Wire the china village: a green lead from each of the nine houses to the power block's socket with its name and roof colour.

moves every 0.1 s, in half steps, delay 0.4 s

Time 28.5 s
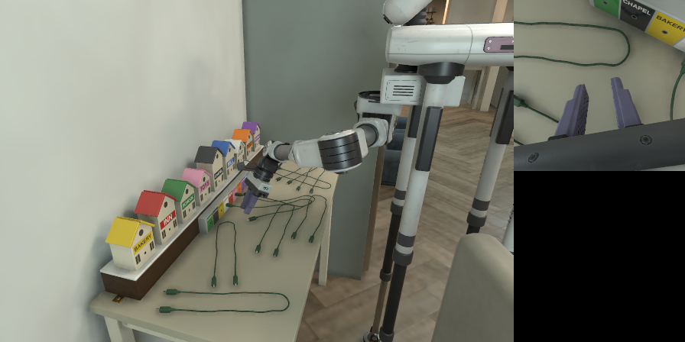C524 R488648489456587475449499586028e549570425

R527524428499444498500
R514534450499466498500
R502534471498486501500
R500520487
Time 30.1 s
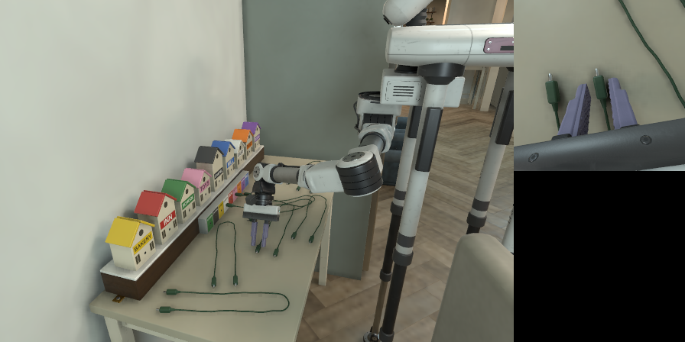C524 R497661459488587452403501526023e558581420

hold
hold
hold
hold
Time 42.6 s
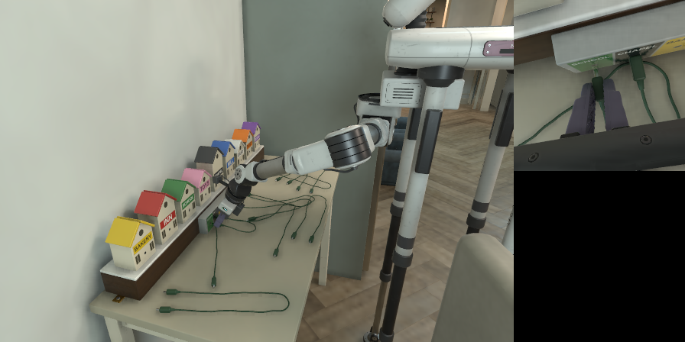C524 R461657488453587516533500595012e550566425

R483500506e486498507
R481500507
R481500507
R483500506
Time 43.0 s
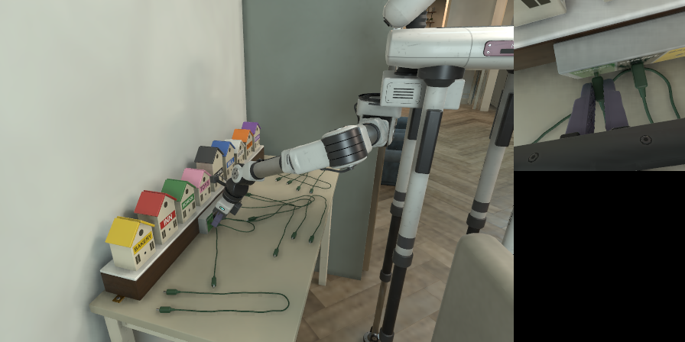C524 R460657488453587516532500595012e548566426

hold
hold
R492500503
R500500500
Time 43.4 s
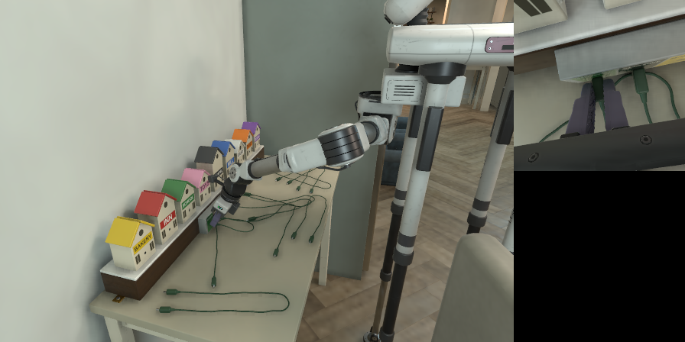C524 R459657489454587516532500595012e547565427

R502500499
R503500501
hold
hold
R503500501500500500516
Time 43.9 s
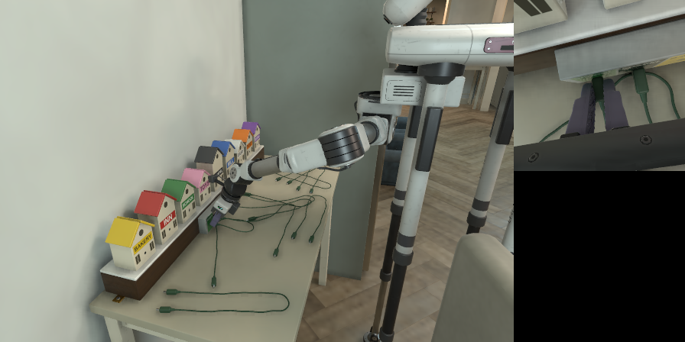C524 R459657489453587516532500595012e548565426

hold
hold
hold
hold
hold
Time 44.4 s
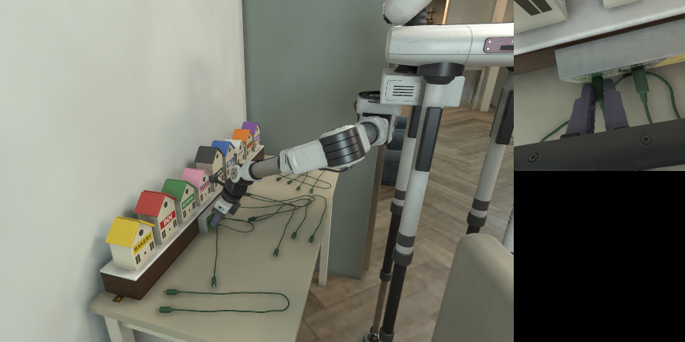C524 R459657489452586516532501595012e548566426

R507490495
R519470489500498500500
R527458473502484499500e532466488
R523462453502464499500
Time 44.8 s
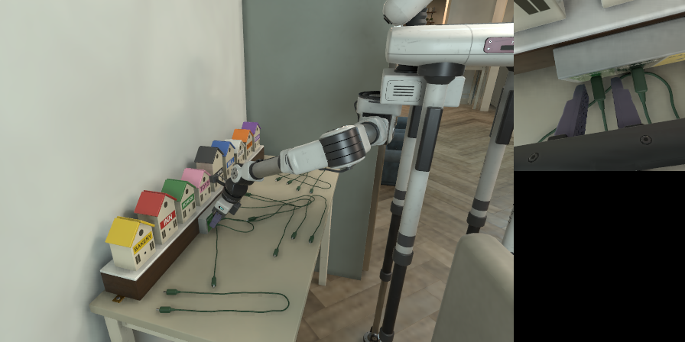C524 R459657489452586516532500595028e548566426

R514474440500450500500
R505490432500440500500
R498498430500434500500e501510497
R498502430500432500500e491510503
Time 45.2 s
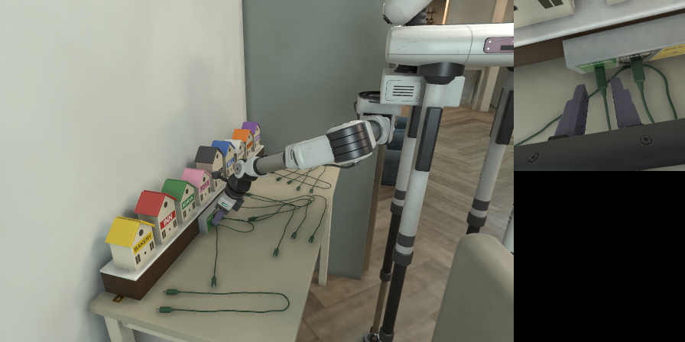C524 R463651486452586514527500596028e552562424

R498500430500434500500e489508504
R500500430500434500500e487510505
R501500432500434500500e485512505
R503500433500434500500e482510509
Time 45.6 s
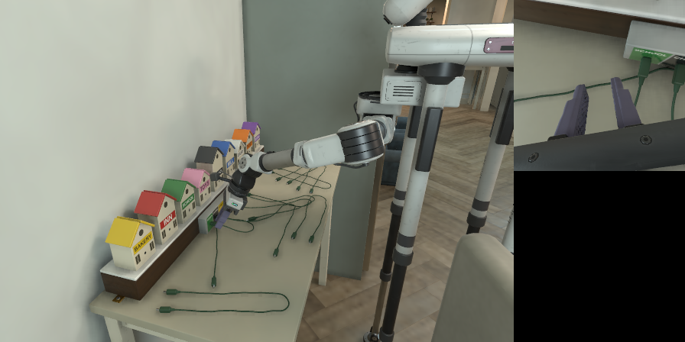C524 R464648470451586489478500598028e556562422

R503500433500432500500e480510509
R503500433500434500500e478514510
R504502435500434500500e478516510
R507504436500434500500e475514513
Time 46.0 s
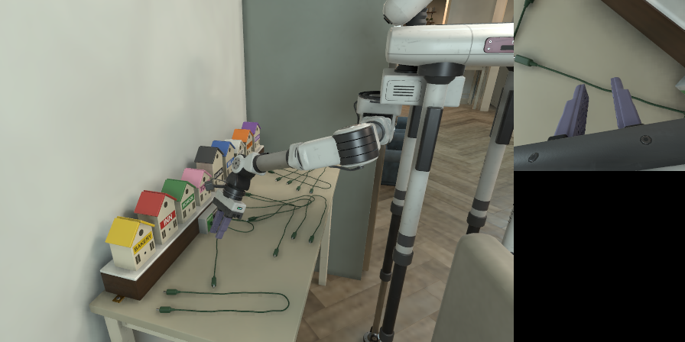C524 R464648454462586467434500575028e553565423

R505508437500436500500e477518513
R505518437500442500500e477524513
R504528447500456500500
R502534465500478500500
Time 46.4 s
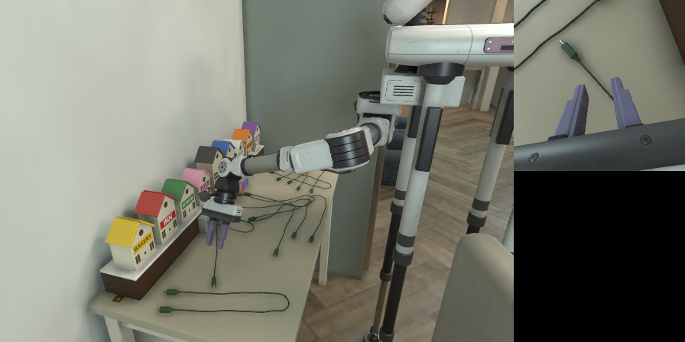C524 R465648442480587454408499539028e550567425

R502528482500492500500
hold
R499502498
hold
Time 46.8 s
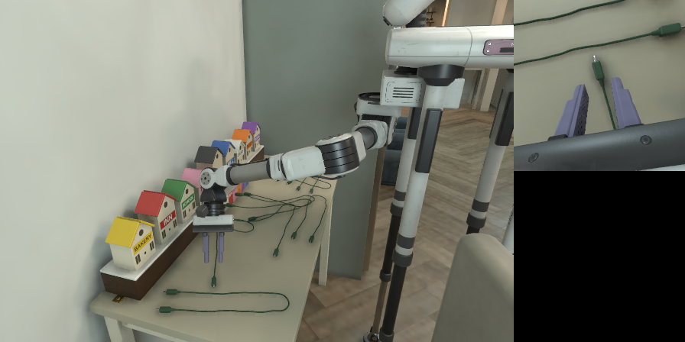C524 R466652428501587450400500497028e545572427

hold
R499514492500500500495
R500526483499500498500
R500530483
R500526489
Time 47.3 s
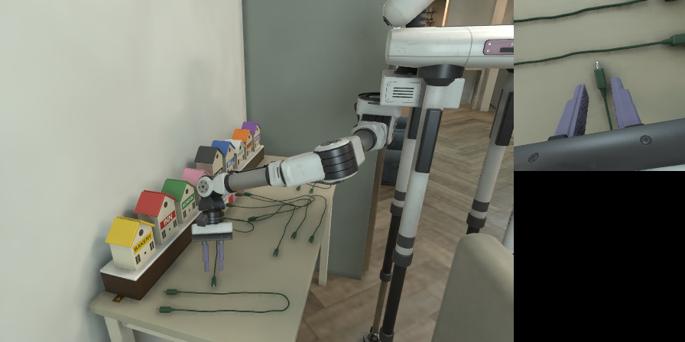C524 R466656426503587450400500494028e545575427

R500514494
R499504498
hold
R500500500500500500477
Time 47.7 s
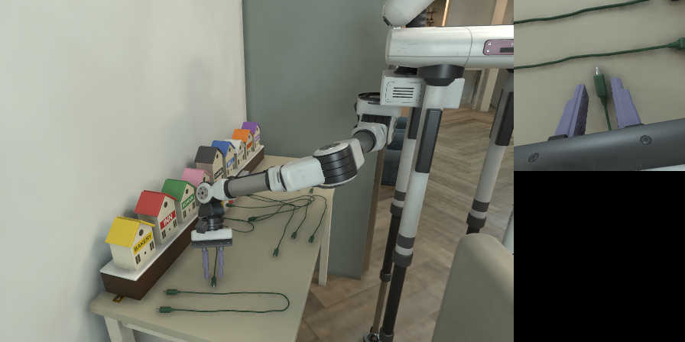C524 R466660423504586450400501494027e545578427

R500500500
hold
hold
hold
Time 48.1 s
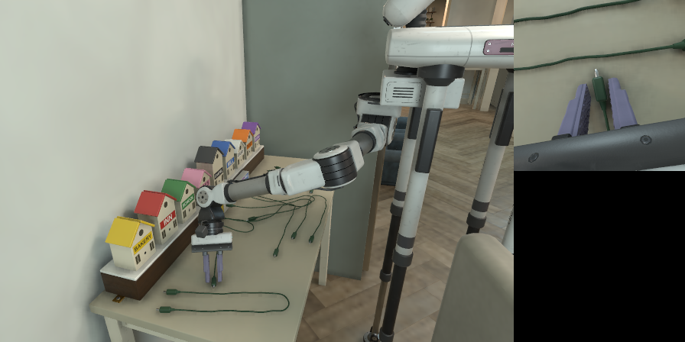C524 R466662423504586450400501494023e545579427

hold
R498498518501500502500
R497490533e491486503
R498468530
R499448522500504500500
R495442527500522500500
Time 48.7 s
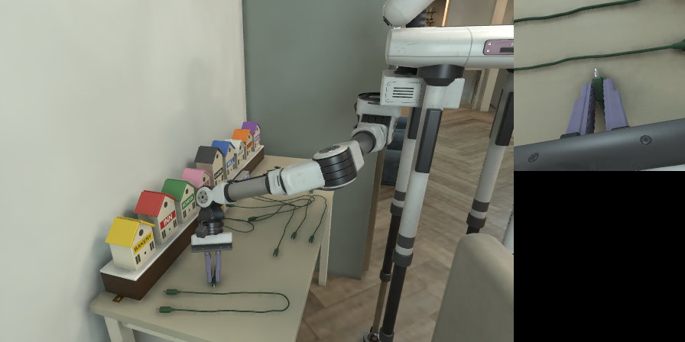C524 R466662423504586450400500494012e545579427

R490446538500542500500
R487460545500556500500e520460491
R486476550500566500500e522466490
R485482552500568500500e529478485
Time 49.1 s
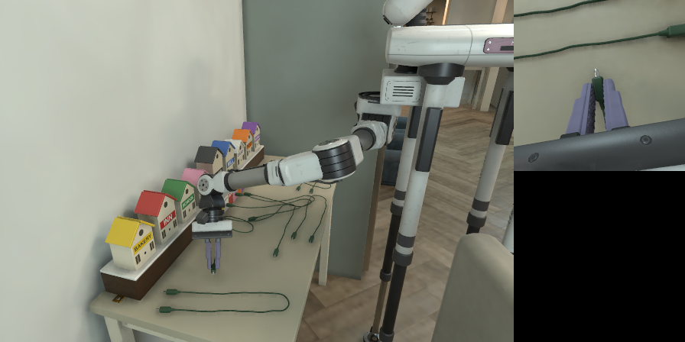C524 R466654429501586450400499497012e544574428

R486484554500568500500e529484485
R486484556500568500500e528480488
R487484558500570500500e528484488
R489484557500570500500e528488488
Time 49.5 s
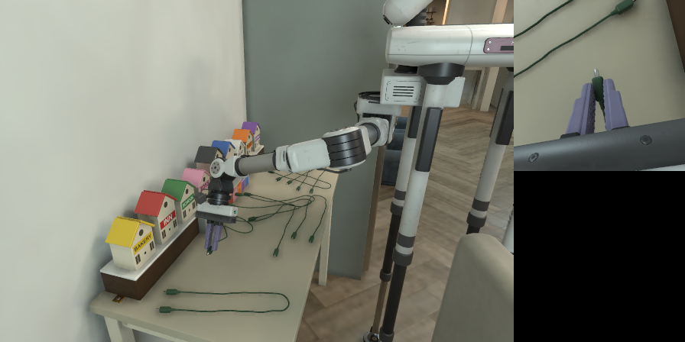C524 R462646441477586455411500546012e550566425

R489484557500568500500e523486492
R489484557500568500500e521486493
R491484558500568500500e517490494
R491484558500568500500e511494496
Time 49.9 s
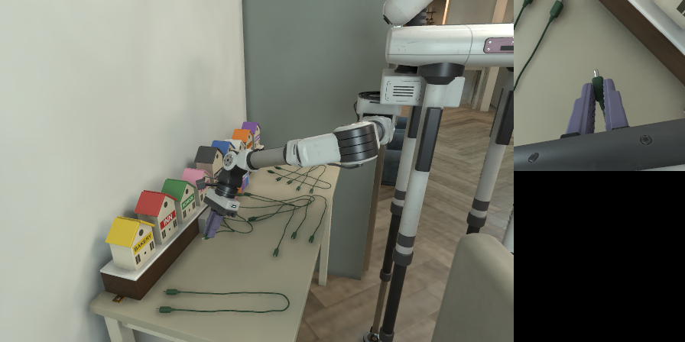C524 R460642453457586473447500584012e556562422

R489486559500568500500e504498499
R480490556500562500500e487506505
R470494551500550500500e474514510
R463500539500530500500e463518515
